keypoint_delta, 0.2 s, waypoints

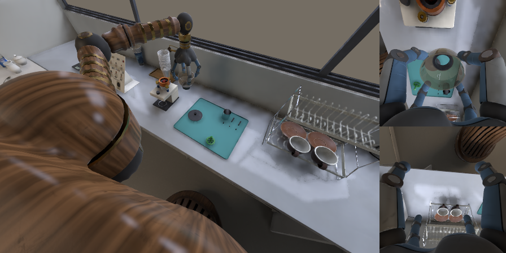R 573 347 -72, 0 100 0, -30 0 95, 195, tips 0 -110 179, 109 0 179, 0 109 179, -109 0 179. L -25 499 754, 0 100 0, -27 0 96, 106, tips 0 62 179, 63 0 179, 0 -63 179, -63 0 178. Base. Camera 1649, 0 82 57, 100 0 0

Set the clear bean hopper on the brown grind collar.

R500500500m500500500r500500500 L455482517503500485495500514t500487498i481500496m500519496r518500497 B500500500
